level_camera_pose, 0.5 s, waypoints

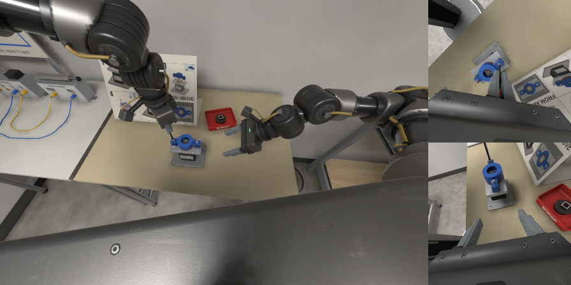R 49 474 282, -73 68 8, 11 0 99, 78. L -153 410 303, 0 100 0, -55 0 83, 5. Base. Head -8 59. Camera 1466, 0 86 51, 100 0 0
R512618320427568508511500599078 L462602326500600500445500583005 B500500500 E500500

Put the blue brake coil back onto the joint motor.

R512619321427568508511500599078 L462603326500600500554500584000
